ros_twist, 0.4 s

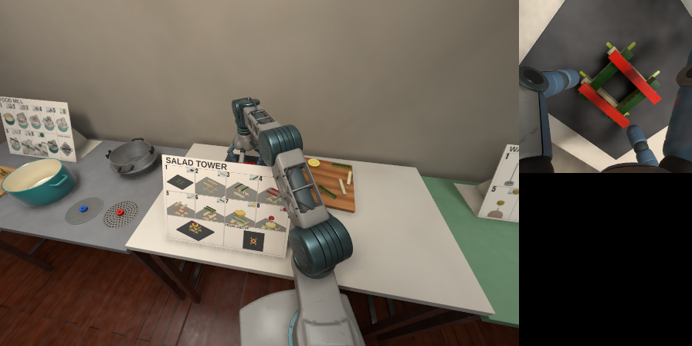R 716 132 53, -1 0 -100, 30 95 0, 93, tips 0 -56 158, 124 0 138, 0 56 157, -124 0 138. Base. Camera 21 154 670, 70 -8 -71, -12 -99 0

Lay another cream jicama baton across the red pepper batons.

twist: {linear: {x: -0.051, y: -0.109, z: 0.088}, angular: {x: 0.00, y: -0.01, z: -0.33}}
gripper: {position: 0.096}
thumb: {thumb_x: 0.000, thumb_y: -0.002, thumb_z: 0.000}
index: {index_x: 0.000, index_y: 0.000, index_z: 0.000}
middle: {middle_x: 0.000, middle_y: 0.003, middle_z: 0.000}
ring: {ring_x: 0.000, ring_y: 0.000, ring_z: 0.000}
cmd_vel: {linear: {x: 0.000, y: 0.000}, angular: {z: 0.000}}
